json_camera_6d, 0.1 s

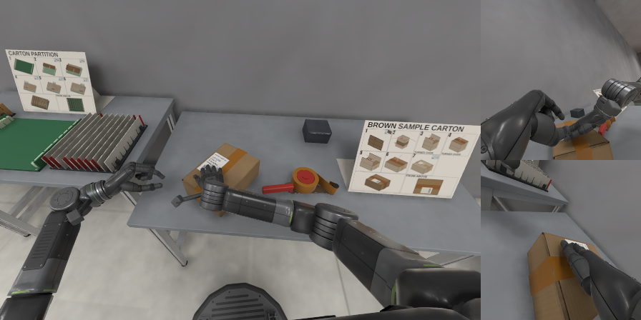R -115 126 719, -3 57 82, -25 -80 55, 31, tips 56 104 74, 27 144 96, 4 156 99, -18 145 97, -40 123 85. L -250 64 583, 84 21 50, -32 94 14, 5, tips 15 -33 125, 15 -61 125, 7 -44 75, -9 -40 66, -21 -39 59. Base. Head -5 48. Camera 698, 0 -67 -75
{"right": {"position": [-0.115, 0.126, 0.719], "rotation": [-0.969, 0.186, -0.163, -0.245, -0.798, 0.550], "gripper": 0.031, "thumb": [0.056, 0.104, 0.074], "index": [0.027, 0.144, 0.096], "middle": [0.004, 0.156, 0.099], "ring": [-0.018, 0.145, 0.097], "little": [-0.040, 0.123, 0.085]}, "left": {"position": [-0.250, 0.064, 0.583], "rotation": [0.440, 0.278, -0.854, -0.317, 0.938, 0.143], "gripper": 0.005, "thumb": [0.015, -0.033, 0.125], "index": [0.015, -0.061, 0.125], "middle": [0.007, -0.044, 0.075], "ring": [-0.009, -0.040, 0.066], "little": [-0.021, -0.039, 0.059]}, "base": [0.000, 0.000, 0.000], "head": [-0.087, 0.838]}

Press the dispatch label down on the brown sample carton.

{"right": {"position": [-0.113, 0.122, 0.713], "rotation": [-0.969, 0.185, -0.163, -0.246, -0.790, 0.561], "gripper": 0.029, "thumb": [0.055, 0.104, 0.074], "index": [0.027, 0.143, 0.097], "middle": [0.004, 0.152, 0.103], "ring": [-0.018, 0.145, 0.098], "little": [-0.040, 0.123, 0.085]}, "left": {"position": [-0.250, 0.064, 0.583], "rotation": [0.440, 0.278, -0.854, -0.318, 0.938, 0.141], "gripper": 0.009, "thumb": [0.015, -0.027, 0.124], "index": [0.015, -0.066, 0.125], "middle": [0.007, -0.044, 0.075], "ring": [-0.010, -0.040, 0.065], "little": [-0.021, -0.039, 0.059]}, "base": [0.000, 0.000, 0.000], "head": [-0.086, 0.838]}
